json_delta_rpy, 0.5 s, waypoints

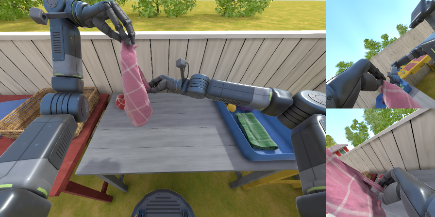R 512 67 1089, -9 90 -42, 100 10 0, 12, tips 15 32 124, 21 59 126, 4 60 126, -13 60 122, -28 63 109. L 471 106 1291, -21 -67 -71, 21 68 -70, 0, tips 12 -45 124, 22 -49 125, 6 -52 128, -12 -47 122, -27 -49 110. Base. Head 0 43. Camera 97 0 1382, 70 0 -71, 0 -100 0

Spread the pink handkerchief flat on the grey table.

{"right": {"position": {"x": 0.5, "y": -0.4, "z": 0.3}, "rotation": {"roll": 0.0, "pitch": -0.1, "yaw": -0.6}, "grip": 0.00, "thumb": {"thumb_x": 0.1, "thumb_y": 8.6, "thumb_z": 0.0}, "index": {"index_x": 0.0, "index_y": -8.9, "index_z": -1.0}, "middle": {"middle_x": 0.0, "middle_y": -9.3, "middle_z": -0.7}, "ring": {"ring_x": 0.0, "ring_y": -9.6, "ring_z": 0.0}, "little": {"little_x": 0.8, "little_y": -9.7, "little_z": 0.0}}, "left": {"position": {"x": 0.4, "y": -0.6, "z": 0.3}, "thumb": {"thumb_x": 8.2, "thumb_y": -33.0, "thumb_z": -18.5}, "index": {"index_x": -3.0, "index_y": 19.9, "index_z": -9.4}, "middle": {"middle_x": -1.5, "middle_y": 15.7, "middle_z": -8.8}, "little": {"little_x": 0.1, "little_y": 0.0, "little_z": 0.0}}, "base": {"forward": 0.0, "left": -0.3, "turn_left": 0.0}}
